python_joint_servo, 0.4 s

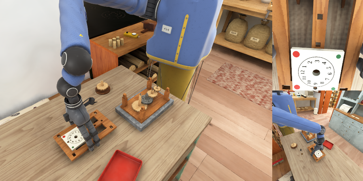R joints 113 17 -126 78 -65 27 75, 916 -111 45, -1 0 -100, 25 97 0, 144, tips 0 -84 177, 15 82 179, -15 82 179. Torso joints 564. Base. Camera 1211 290 687, -67 -34 -65, -48 87 4
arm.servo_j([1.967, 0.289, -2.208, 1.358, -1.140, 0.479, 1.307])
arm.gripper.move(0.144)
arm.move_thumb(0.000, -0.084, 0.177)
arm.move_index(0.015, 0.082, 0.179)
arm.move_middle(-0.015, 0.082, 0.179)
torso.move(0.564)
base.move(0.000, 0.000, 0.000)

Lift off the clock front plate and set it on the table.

arm.servo_j([1.951, 0.294, -2.204, 1.367, -1.129, 0.456, 1.316])
arm.gripper.move(0.129)
arm.move_thumb(0.000, -0.060, 0.181)
arm.move_index(0.015, 0.063, 0.183)
arm.move_middle(-0.015, 0.063, 0.183)
